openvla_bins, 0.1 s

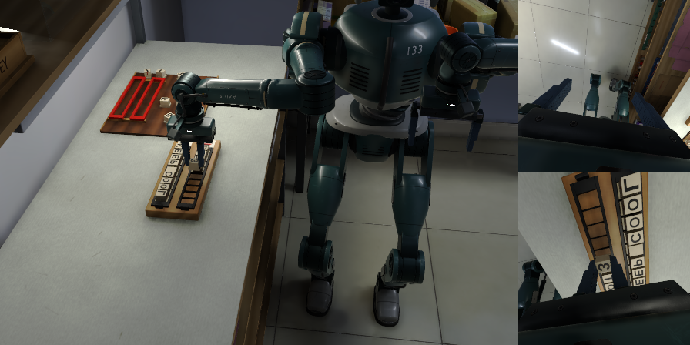R -164 -30 1483, 1 79 61, -99 -8 12, 24. L 387 -66 1241, 1 79 62, -98 -11 15, 110. Base. Camera 1790, -1 -79 -62

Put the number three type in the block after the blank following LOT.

128 132 131 128 127 127 27 128 128 128 128 128 128 255 128 128 128
